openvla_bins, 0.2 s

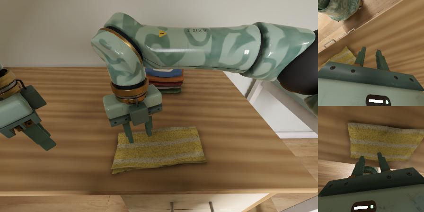R -49 72 339, 3 79 62, 91 -28 31, 37. L -253 74 295, 9 76 65, -75 -38 54, 30. Base. Head 0 40. Camera 1160, 0 -77 -64

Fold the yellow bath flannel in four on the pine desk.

113 128 132 131 146 138 87 117 125 131 128 109 110 70 128 128 128 128 128
